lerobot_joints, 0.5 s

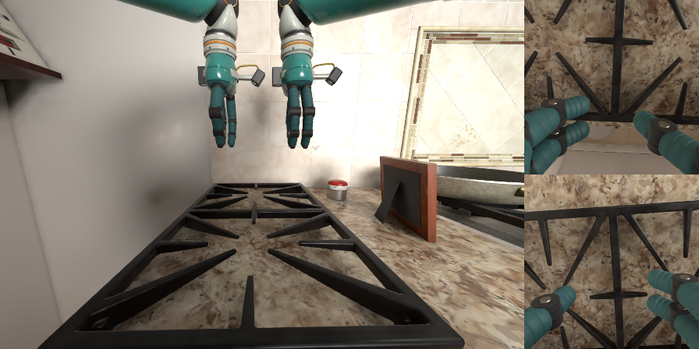R joints 107 32 -69 55 -84 102 46, 563 -67 194, 0 -1 -100, -100 -1 0, 58, tips 0 -38 146, 12 37 147, -12 37 147. L joints 109 34 -76 57 -78 99 -133, 562 78 194, 0 0 -100, -100 -1 0, 35, tips 0 27 145, 12 -26 147, -12 -26 147. Torso joints 485. Base. Head 0 10. Camera 201 0 188, 98 0 -18, 0 -100 0
{"right_j1.pos": 106.5, "right_j2.pos": 31.5, "right_j3.pos": -69.4, "right_j4.pos": 54.6, "right_j5.pos": -83.9, "right_j6.pos": 102.2, "right_j7.pos": 46.3, "right_grip.pos": 46, "right_thumb_x.pos": 0.0, "right_thumb_y.pos": -38.4, "right_thumb_z.pos": 145.7, "right_index_x.pos": 11.5, "right_index_y.pos": 37.2, "right_index_z.pos": 146.8, "right_middle_x.pos": -11.5, "right_middle_y.pos": 37.1, "right_middle_z.pos": 146.7, "left_j1.pos": 108.6, "left_j2.pos": 34.4, "left_j3.pos": -75.5, "left_j4.pos": 56.5, "left_j5.pos": -78.1, "left_j6.pos": 99.0, "left_j7.pos": -133.5, "left_grip.pos": 28, "left_thumb_x.pos": 0.0, "left_thumb_y.pos": 26.6, "left_thumb_z.pos": 145.2, "left_index_x.pos": 11.5, "left_index_y.pos": -25.7, "left_index_z.pos": 146.6, "left_middle_x.pos": -11.5, "left_middle_y.pos": -25.9, "left_middle_z.pos": 146.6, "t1.pos": 484.7, "forward.pos": 0.0, "left.pos": 0.0, "turn_left.pos": 0.0, "pan.pos": -0.1, "tilt.pos": 10.4}

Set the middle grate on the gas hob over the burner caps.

{"right_j1.pos": 97.9, "right_j2.pos": 31.5, "right_j3.pos": -72.1, "right_j4.pos": 62.9, "right_j5.pos": -87.5, "right_j6.pos": 93.6, "right_j7.pos": 50.8, "right_grip.pos": 29, "right_thumb_x.pos": 0.0, "right_thumb_y.pos": -26.0, "right_thumb_z.pos": 144.6, "right_index_x.pos": 11.5, "right_index_y.pos": 24.5, "right_index_z.pos": 145.7, "right_middle_x.pos": -11.5, "right_middle_y.pos": 25.4, "right_middle_z.pos": 145.6, "left_j1.pos": 99.6, "left_j2.pos": 36.1, "left_j3.pos": -77.8, "left_j4.pos": 66.3, "left_j5.pos": -82.4, "left_j6.pos": 89.8, "left_j7.pos": -128.3, "left_grip.pos": 28, "left_thumb_x.pos": 0.0, "left_thumb_y.pos": 27.6, "left_thumb_z.pos": 145.5, "left_index_x.pos": 11.5, "left_index_y.pos": -26.1, "left_index_z.pos": 146.7, "left_middle_x.pos": -11.5, "left_middle_y.pos": -26.2, "left_middle_z.pos": 146.7, "t1.pos": 484.8, "forward.pos": 0.0, "left.pos": 0.1, "turn_left.pos": 0.0, "pan.pos": -0.1, "tilt.pos": 10.4}
